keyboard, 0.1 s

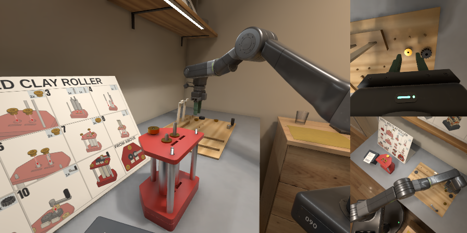R 140 228 910, 0 100 -1, 50 1 87, 38. Base. Camera 291, 1 28 96, 100 -4 0

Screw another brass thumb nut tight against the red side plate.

> f1
